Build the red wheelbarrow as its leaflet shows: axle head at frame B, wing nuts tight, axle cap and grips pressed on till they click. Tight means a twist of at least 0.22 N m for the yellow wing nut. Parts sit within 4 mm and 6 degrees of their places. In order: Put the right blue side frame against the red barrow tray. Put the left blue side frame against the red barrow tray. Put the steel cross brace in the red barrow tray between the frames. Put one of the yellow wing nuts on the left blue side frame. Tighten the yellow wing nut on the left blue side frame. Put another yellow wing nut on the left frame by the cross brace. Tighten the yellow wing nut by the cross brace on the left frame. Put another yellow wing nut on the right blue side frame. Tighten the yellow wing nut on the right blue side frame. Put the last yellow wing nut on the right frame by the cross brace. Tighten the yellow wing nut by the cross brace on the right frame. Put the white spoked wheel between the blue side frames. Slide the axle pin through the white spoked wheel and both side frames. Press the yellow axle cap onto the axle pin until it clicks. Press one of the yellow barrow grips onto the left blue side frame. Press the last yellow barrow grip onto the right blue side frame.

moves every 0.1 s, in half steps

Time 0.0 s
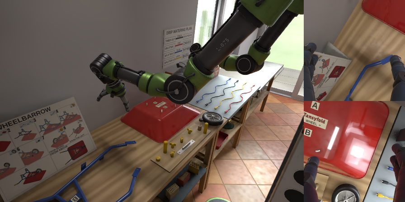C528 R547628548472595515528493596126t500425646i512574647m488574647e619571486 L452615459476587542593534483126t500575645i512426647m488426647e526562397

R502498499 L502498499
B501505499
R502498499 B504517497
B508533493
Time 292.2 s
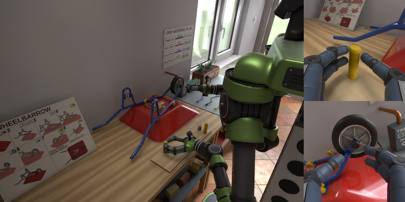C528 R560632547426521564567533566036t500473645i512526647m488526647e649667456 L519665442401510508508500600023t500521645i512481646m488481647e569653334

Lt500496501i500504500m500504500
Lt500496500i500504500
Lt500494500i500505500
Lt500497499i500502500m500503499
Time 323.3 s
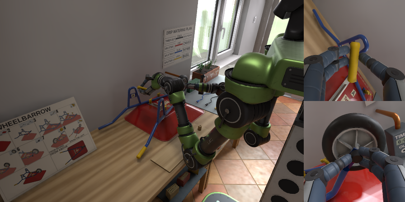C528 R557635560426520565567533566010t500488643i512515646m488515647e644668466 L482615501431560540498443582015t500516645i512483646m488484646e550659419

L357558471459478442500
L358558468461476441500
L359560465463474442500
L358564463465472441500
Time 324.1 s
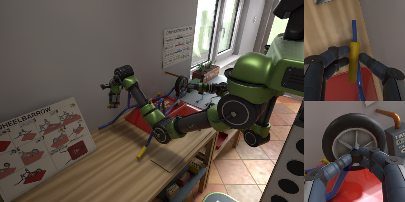C528 R557635560426520565567533566010t500488643i512515646m488515647e644668466 L439638492478597494452494587015t500516645i512483646m488484646e515632433

L409604481484476468500
L434594483491484480500
L452580479
L465564479
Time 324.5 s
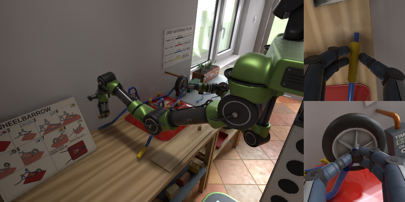C528 R557635560426520565567533566010t500488643i512515646m488515647e644668466 L427653488495599485443509581015t500516645i512483646m488484646e506622433

L475550481
L485532487
hold
hold
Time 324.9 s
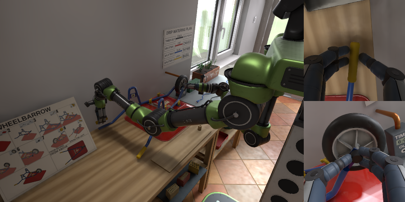C528 R557635560426520565567533566010t500488643i512515646m488515647e644668466 L423660486495599485443509581015t500516645i512483646m488484646e505623431

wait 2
Rt500528482m500473486
hold
L500500496
L496502491501502502500
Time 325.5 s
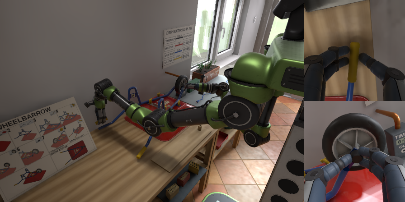C528 R557635560426520565567533566010t500488643i512515646m488515647e644668466 L423660486494599485443509581015t500516645i512483646m488484646e506623431

L486508485
L478514477
L468518471500500500500
L462520467
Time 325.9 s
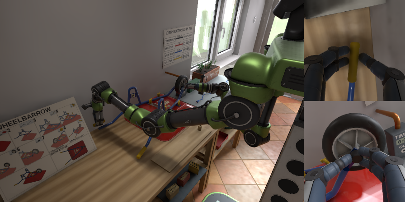C528 R557635560426520565567533566010t500488643i512515646m488515647e644668466 L419662483494599486443508582015t500516645i512483646m488484646e504623430

L459518464
L456518463
L460514468
L464514471
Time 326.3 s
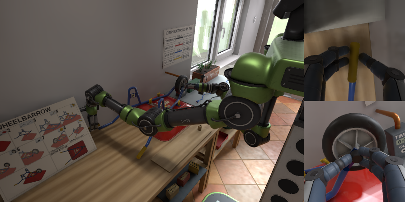C528 R557635560427520565567533566010t500488643i512515646m488515647e644668466 L412666477494599485443509582015t500516645i512483646m488484646e500619427

L472512478
L481514483
L489516490
L495518494
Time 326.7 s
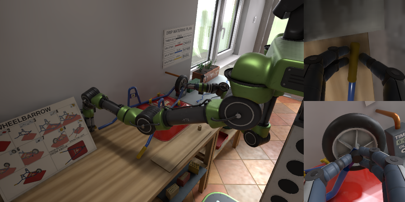C528 R557635560427520565567533566010t500488643i512515646m488515647e644668466 L409668475494599486443508582015t500516645i512483646m488484646e498616426

L501522497
Ri500479491 L504522500
L507520501
L508514503
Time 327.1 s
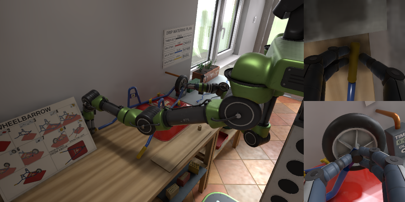C528 R557635560427520565567533566010t500488643i512515646m488515647e644668466 L409672475494599486443508582015t500516645i512483646m488484646e498617426

L508510503
hold
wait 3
L502498499
hold
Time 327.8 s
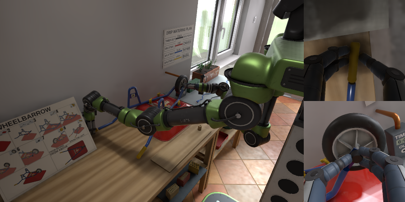C528 R557635560427520565567533566010t500488643i512515646m488515647e644668466 L410673475494599486443508582015t500516645i512483646m488484646e499618426

L502500499
L503502501500498500500
L504502500
hold
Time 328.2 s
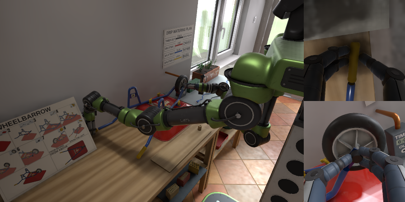C528 R557635560427520565567533566010t500488643i512515646m488515647e644668466 L410674476494599485442508581015t500516645i512483646m488484646e499617426

L507498501
hold
L508496503
L508496503
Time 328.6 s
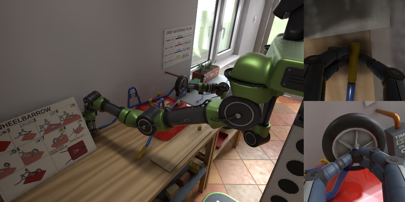C528 R557635560427520565567533566010t500488643i512515646m488515647e644668466 L410673476494599485442508581015t500516645i512483646m488484646e499618426

L508496503
L508498503
L508498503
L509498505
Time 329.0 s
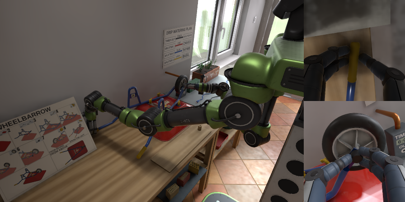C528 R557635560427520565567533566010t500488643i512515646m488515647e644668466 L411673476494599485442508581015t500516645i512483646m488484646e500619427

hold
L506496504
L505496502
hold
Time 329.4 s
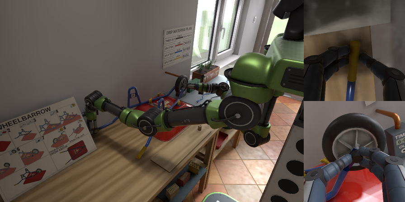C528 R557635560427520565567533566010t500488643i512515646m488515647e644668466 L412673477494599485442508581015t500516645i512483646m488484646e500619427

hold
hold
hold
L504496500
hold
hold
L504496500
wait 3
Lt500496499i500503499m500502500
Li500504499m500503500
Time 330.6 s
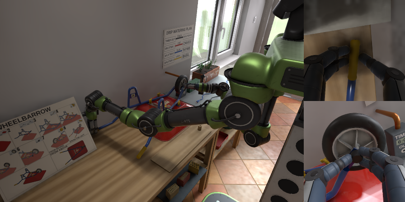C528 R557635560427520565567533566010t500488643i512515646m488515647e644668466 L412673477494599485442509581015t500516645i512484646m488484646e500620427

L504496500t500496499
Lt500496499m500504499
L505496502i500504499
L508498503t500495499
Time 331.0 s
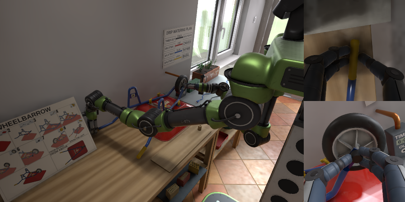C528 R557635560427520565567533566010t500488643i512515646m488515647e644668466 L412673477494599485442508581013t500515645i512485646m488485647e500620427

L510496506
L512496507t500496499
L512496507t500498499i500503499m500502499
L514496507t500499499i500502499
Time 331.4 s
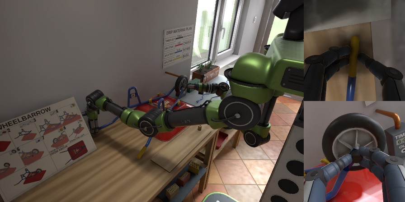C528 R557635560427520565567533566010t500488643i512515646m488515647e644668466 L413673478494599485442508581012t500514645i512485646m488485647e501620427

Ri500479492m500472486 L512496507t500499500i500501500m500501500
L512496506t500499500
Lm500503500
L507498501m500502499
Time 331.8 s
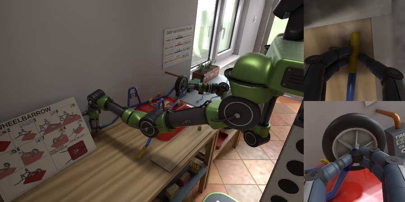C528 R557635560427520565567533566010t500488643i512515647m488515647e644668466 L414672479494599486442508581013t500515645i512485646m488484647e502621428

hold
Li500500499
Lt500499500
Lm500501500
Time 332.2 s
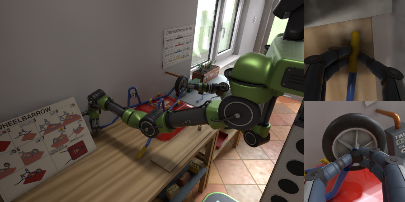C528 R557635560427520565567533566010t500488643i512515647m488515647e644668466 L415672479494599485442508581014t500515646i512485646m488484647e502622428

Li500500501
Lt500499500i500500501
Li500501500m500501500
Lt500501500i500499500m500499500
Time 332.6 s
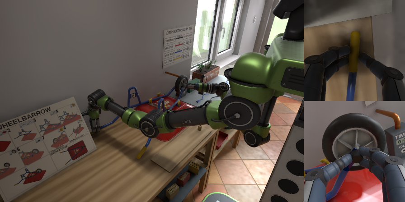C528 R557635560427520565567533566010t500488643i512515647m488515647e644668466 L415672479494599485442508581015t500516646i512484646m488484647e502622428

Lt500502499i500498499
Lm500499500
Lt500501500
L502498499i500501500
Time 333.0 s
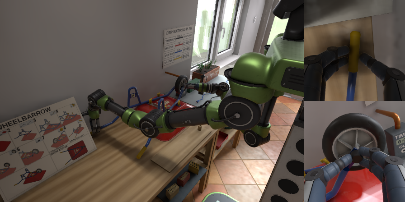C528 R557635560427520565567533566010t500488643i512515647m488515647e644668466 L415673479494599485442509581018t500518646i512482646m488482647e502622428

Li500502500
hold
L503498501
hold
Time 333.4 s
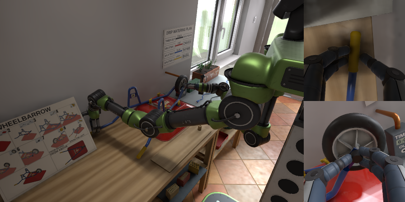C528 R557635560427520565567533566010t500488643i512515647m488515647e644668466 L415673479494599485442509581018t500518646i512484646m488482647e502622428

L505498502
L505496502i500501500
L508496503
L508496503
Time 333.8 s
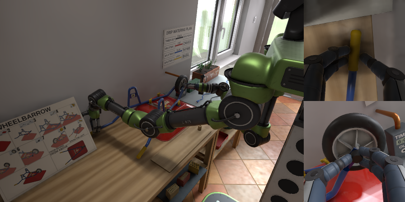C528 R557635560427520565567533566010t500488643i512515647m488515647e644668466 L415672480494599485442508581018t500518646i512484646m488482647e502622428

Li500502500
L506498504
L505498502
L505498502
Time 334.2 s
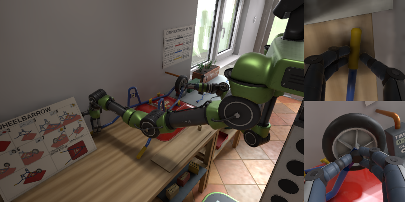C528 R557635560427520565567533566010t500488643i512515647m488515647e644668466 L416672480494599485442508581018t500518646i512484646m488482647e503622428

hold
hold
hold
Lt500505500i500496500m500495500
Li500494500
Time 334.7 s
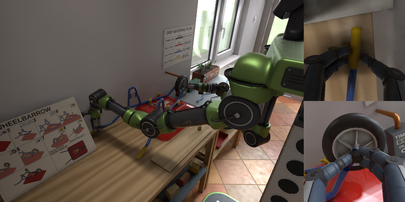C528 R557635560427520565567533566010t500488643i512515647m488515647e644668466 L416672480494599485442509581021t500520646i512483646m488481647e503622428

Li500493500m500496499
Li500496500
hold
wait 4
L498498496
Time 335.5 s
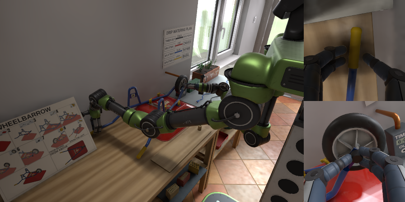C528 R557635560427520565567533566010t500488643i512515647m488515647e644668466 L416672480494599485442509581028t500523646i512478646m488478646e503622428

L495498494499502503500
L488500488496504506500
L481502483495508507500
L474504477492510511500
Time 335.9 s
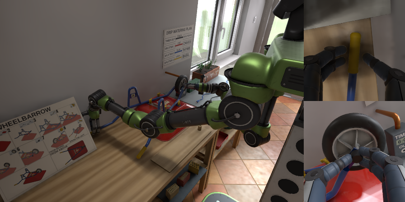C528 R557635560426520565567533566010t500488643i512515647m488515647e644668466 L414673478491598484444509583028t500523646i512478646m488478646e503622428

L467502472493512512500
L463504469492512515500
L465504468492512515500
L467504472491512513500
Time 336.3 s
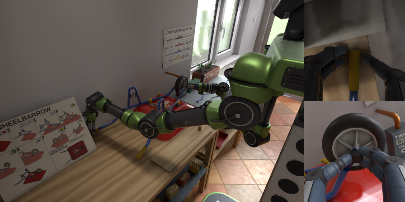C528 R557635560427520565567533566010t500488643i512515647m488515647e644668466 L408674474483597480449508586028t500523646i512478646m488478646e501622426

L474502477492510511500
L478500482495508509500
L487500486496504506500
L494500492
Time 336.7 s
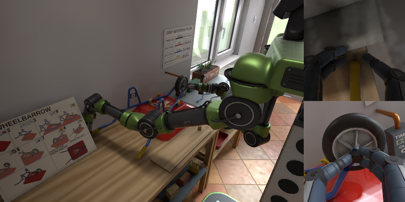C528 R557635560427520565567533566010t500488643i512515647m488515647e644668466 L404674471478595478452509587028t500523646i512478646m488478646e500621425

hold
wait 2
L505498496t500494499i500503500m500504500
L506498490i500504500
L507498488501500502500t500494499m500504500
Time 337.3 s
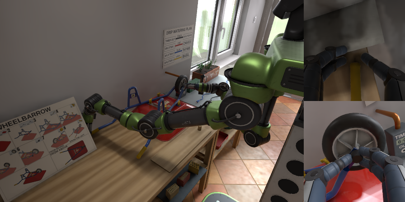C528 R557635560427520565567533566010t500488643i512515647m488515647e644668466 L404674471477595478452509587022t500519645i512480646m488480646e501622425

L507498488t500495500i500504500m500504500
L506498490t500496500i500504500m500504500
Lt500496500i500504500m500504500
L504500498t500495500i500504500m500504500
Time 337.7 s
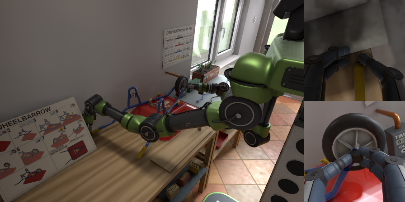C528 R557635560427520565567533566010t500488643i512515647m488515647e644668466 L405674469477595478452508587013t500514645i512484646m488484646e502625424

L502502499i500504500m500504500
Lt500496500i500504500m500504500
Lt500495500i500504500m500505500
Li500504500m500505500
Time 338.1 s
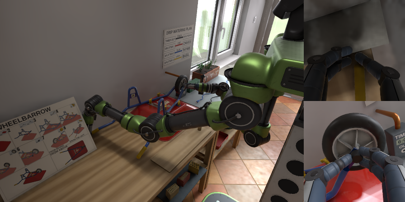C528 R557635560427520565567533566010t500488643i512515647m488515647e644668466 L405675469477595478452509587003t500509645i512489646m488489646e502625424

Lt500496500i500504500m500505500
Li500504500m500505500
Li500504500m500504500
Lt500495498i500504499m500504499
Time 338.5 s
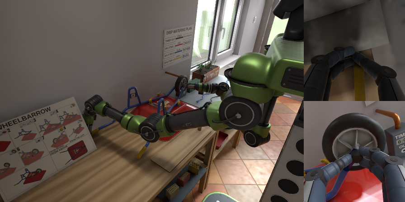C528 R557635560427520565567533566010t500488643i512515647m488515647e644668466 L405675469477595478452509587000t500505645i512493646m488494647e502625424

Lt500485492i500511495m500512494
Lt500485492
L500496500498502501500
L497494499497502504500
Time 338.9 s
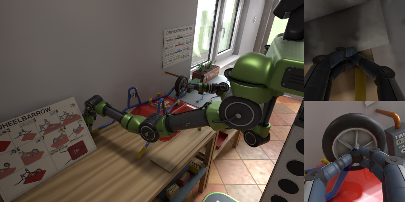C528 R557635560427520565567533566010t500488643i512515647m488515647e644668466 L405675469477595478452509587000t500501643i512496645m488496646e502624424

L496494500
L494494501501500506500t500486492i500511494m500512494
L494496505503498505500t500483490i500514493m500515493
L493496508504498505500t500480487i500517491m500518491
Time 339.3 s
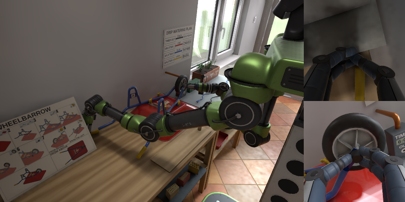C528 R557635560427520565567533566010t500488643i512515647m488515647e644668466 L403674469474594478452508588000t500500643i512496645m488496645e502624424

L494496510504498505500t500478485i500519490m500520489
L496496511504500505500t500476482i500520488m500521487
L502498508504500503500t500477483
L505498506t500484489i500514492m500514492
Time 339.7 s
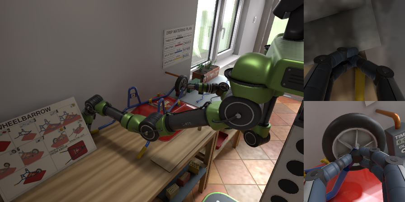C528 R557635560427520565567533566010t500488643i512515647m488515647e644668466 L402674471473594480452505587000t500497641i512499644m488500644e502624424

L508498507t500491494i500508496m500509496
L508496507t500496497i500503498m500504498
L511494508t500502501i500498501m500499501
L511492508t500506502i500495502m500496502
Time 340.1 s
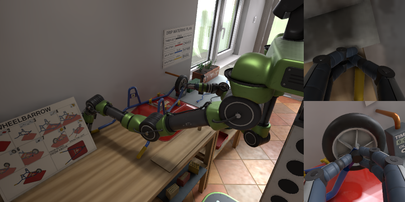C528 R557635560427520565567533566010t500488643i512515647m488515647e644668466 L403674472472594480452504587000t500499641i512497644m488498645e502624425

L512492507m500496502
L512492507
L512492507t500505502
L512492506i500496502m500496501
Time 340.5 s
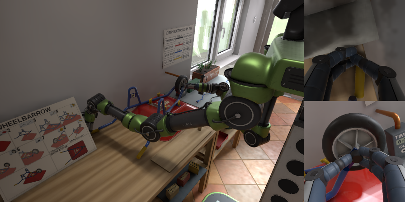C528 R557635560427520565567533566010t500488643i512515647m488515647e644668466 L405673473472594480452504587000t500501642i512496645m488497646e503625425

L509494505
Lt500505501
Li500497501
hold
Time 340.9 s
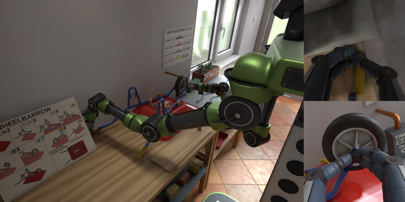C528 R557635560427520565567533566010t500488643i512515647m488515647e644668466 L406673474472594480452504587000t500503642i512492647m488495646e504626425

Li500500499m500497501
Lt500493497i500507497m500505498
Lt500481490i500516492m500515492
Lt500473482i500523487m500523486
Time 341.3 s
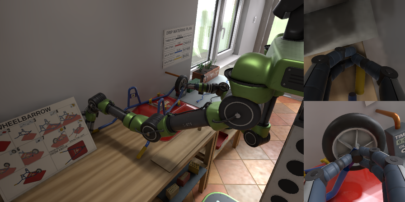C528 R557635560427520565567533566010t500488643i512515647m488515647e644668466 L406673474472594480452504587000t500501641i512495645m488496646e504626425

Lt500480486i500518490m500518489
L501498497t500489493i500511494m500512494
Lt500495498i500506498m500506498
Lt500501501i500501500m500501500
